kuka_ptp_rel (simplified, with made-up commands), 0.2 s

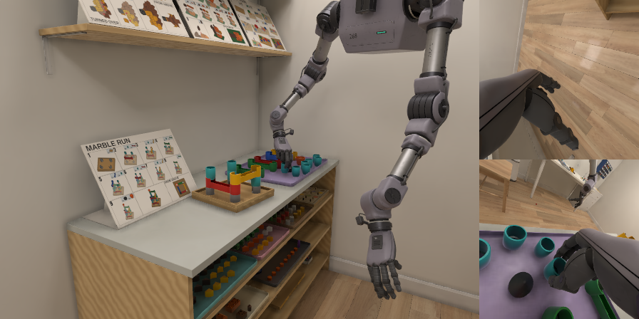R joints -40 43 88 94 -50 -109, 100 -421 794, 0 0 -100, 30 95 0, 32, tips 15 22 124, 22 69 126, 5 71 125, -11 40 63, -27 38 56. L joints 9 9 39 147 37 -152, 323 352 662, -40 37 -84, -91 -28 31, 96, tips 15 12 123, 26 -105 124, 5 -106 125, -16 -106 122, -40 -102 103. Torso joints 636. Base. Camera 1120 863 1224, -49 -84 -24, -86 51 0

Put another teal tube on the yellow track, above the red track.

R: PTP_REL {A1 -5.82, A2 6.17, A3 7.31, A4 3.37, A5 4.82, A6 3.83}
R: GRIP(17.7)
R: SET_index({index_x 0.0, index_y -0.8, index_z -0.9})
R: SET_middle({middle_x 0.0, middle_y -1.5, middle_z -0.4})
R: SET_ring({ring_x 0.0, ring_y 0.0, ring_z -0.9})
R: SET_little({little_x 0.0, little_y 0.0, little_z -1.6})
